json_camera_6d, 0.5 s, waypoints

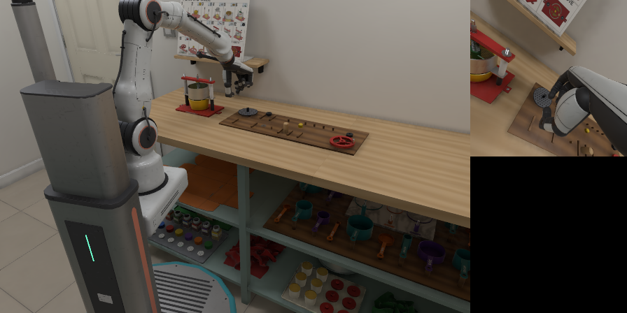R 2 -277 1588, 5 87 50, 54 -44 72, 13, tips 24 43 155, 24 91 157, 9 62 105, -14 57 93, -30 56 85. Base. Camera 1495, -3 -88 -48
{"arm": {"position": [0.002, -0.277, 1.588], "rotation": [-0.838, -0.237, 0.491, 0.543, -0.438, 0.716], "gripper": 0.013, "thumb": [0.024, 0.043, 0.155], "index": [0.024, 0.091, 0.157], "middle": [0.009, 0.062, 0.105], "ring": [-0.014, 0.057, 0.093], "little": [-0.030, 0.056, 0.085]}, "base": [0.000, 0.000, 0.000]}

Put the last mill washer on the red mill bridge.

{"arm": {"position": [0.121, -0.164, 1.550], "rotation": [-0.903, -0.179, 0.391, 0.428, -0.463, 0.776], "gripper": 0.013, "thumb": [0.024, 0.042, 0.154], "index": [0.024, 0.090, 0.156], "middle": [0.008, 0.062, 0.105], "ring": [-0.014, 0.057, 0.093], "little": [-0.030, 0.056, 0.084]}, "base": [0.000, 0.000, 0.000]}
